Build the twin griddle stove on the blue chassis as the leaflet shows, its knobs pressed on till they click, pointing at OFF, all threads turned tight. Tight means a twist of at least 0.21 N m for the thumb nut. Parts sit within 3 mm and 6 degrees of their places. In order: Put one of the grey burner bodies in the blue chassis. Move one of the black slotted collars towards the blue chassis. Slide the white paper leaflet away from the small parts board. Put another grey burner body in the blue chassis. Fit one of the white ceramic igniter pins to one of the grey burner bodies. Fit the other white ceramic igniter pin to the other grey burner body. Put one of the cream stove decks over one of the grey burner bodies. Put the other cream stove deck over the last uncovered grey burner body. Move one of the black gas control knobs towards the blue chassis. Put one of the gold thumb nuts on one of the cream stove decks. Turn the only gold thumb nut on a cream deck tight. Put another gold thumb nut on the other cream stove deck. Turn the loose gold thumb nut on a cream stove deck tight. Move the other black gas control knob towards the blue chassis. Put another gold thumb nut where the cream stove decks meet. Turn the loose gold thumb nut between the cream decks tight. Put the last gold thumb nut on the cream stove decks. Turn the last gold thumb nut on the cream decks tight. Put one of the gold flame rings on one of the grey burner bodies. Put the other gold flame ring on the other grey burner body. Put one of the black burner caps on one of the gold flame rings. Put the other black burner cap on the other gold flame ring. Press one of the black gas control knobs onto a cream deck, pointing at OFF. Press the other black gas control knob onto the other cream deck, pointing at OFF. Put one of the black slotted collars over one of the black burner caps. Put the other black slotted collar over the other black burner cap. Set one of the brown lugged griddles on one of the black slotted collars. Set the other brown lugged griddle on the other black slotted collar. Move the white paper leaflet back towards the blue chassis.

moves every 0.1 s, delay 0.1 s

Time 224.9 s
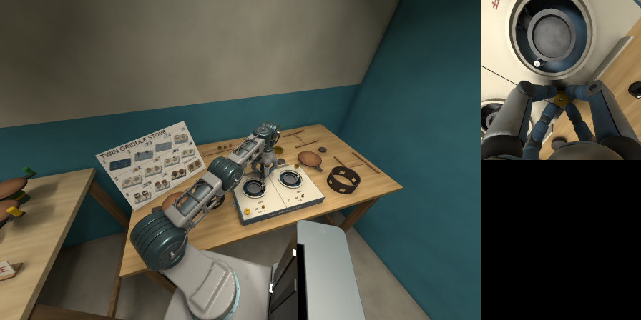C543 R530655400500600500491500600037t500472657i527500657m500528657r473500658e486596344 E423542

R475482529503508499500t500491500i510500500m500509500r490500500
R465490540505512499500t500499500
R460497545508516499500
R459500546510520500500
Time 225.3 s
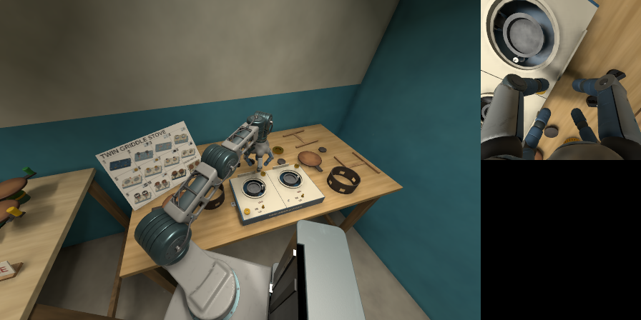C543 R521649411501600504501496600062t500459657i540500657m500541657r460500658e482588348 E423542

R459503547512523502500
R459504547514526503500e480502507
R460504546516528503500
R459504545517528502500
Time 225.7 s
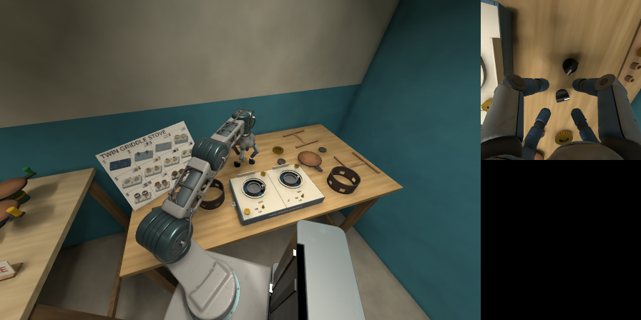C543 R502651433503598521538479590063t500459657i540500657m500541657r460500658e471587353 E423542

R459505545517528502500
R459504546517527502500
R458505547517524503500
R458506547516520504500e473523517
